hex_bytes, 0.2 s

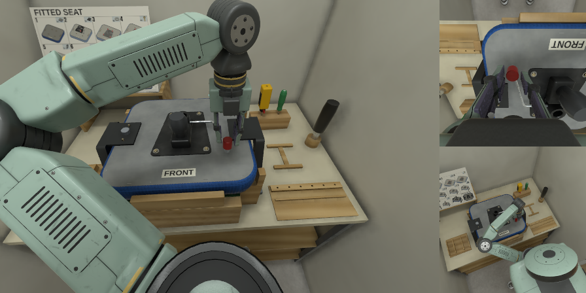R 21 324 341, 0 100 0, -100 0 -6, 32. Base. Head -4 47. Camera 1329, 0 73 68, 100 0 0

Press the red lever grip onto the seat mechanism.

7F67FE7C1800800800BBE800800800800800
